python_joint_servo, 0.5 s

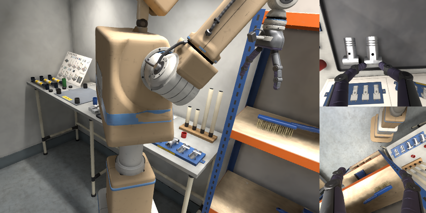R joints 149 12 -121 85 -85 57 60, 364 -187 532, 0 0 -100, 0 100 0, 126, tips 0 -74 146, 0 74 147. L joints 63 84 -114 93 -39 -5 40, 191 564 53, 0 0 -100, -55 84 0, 28, tips 0 22 145, 0 -23 146. Torso joints 688. Base. Camera -172 -676 670, 35 85 -39, 94 -34 10
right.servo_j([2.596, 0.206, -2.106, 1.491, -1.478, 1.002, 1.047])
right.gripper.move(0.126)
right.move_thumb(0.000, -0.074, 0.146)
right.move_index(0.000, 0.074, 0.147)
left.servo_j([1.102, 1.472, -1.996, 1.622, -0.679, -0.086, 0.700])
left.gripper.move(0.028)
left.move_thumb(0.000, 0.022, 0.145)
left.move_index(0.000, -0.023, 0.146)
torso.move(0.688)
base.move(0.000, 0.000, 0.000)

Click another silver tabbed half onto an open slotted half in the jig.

right.servo_j([2.594, 0.204, -2.109, 1.487, -1.478, 1.002, 1.043])
left.servo_j([1.233, 1.499, -1.842, 1.892, -0.997, -0.204, 0.906])
left.gripper.move(0.013)
left.move_thumb(0.000, 0.007, 0.140)
left.move_index(0.000, -0.001, 0.138)
